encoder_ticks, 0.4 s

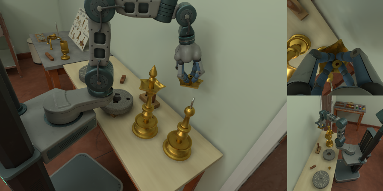R joints 27 20 -4 103 11 64 44, 442 -376 311, 14 -27 -95, -21 -95 24, 16, tips 0 -14 155, 17 0 154, 0 21 156, -18 0 155. Torso joints 572. Base. Camera -230 -562 698, 68 41 -61, 58 -81 10
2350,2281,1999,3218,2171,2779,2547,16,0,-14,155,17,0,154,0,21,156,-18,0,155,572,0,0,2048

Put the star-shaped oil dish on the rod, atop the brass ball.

2523,2263,1914,3192,1964,2893,2466,2,0,-2,148,-2,-1,142,-1,-4,141,4,-1,142,571,0,0,2048
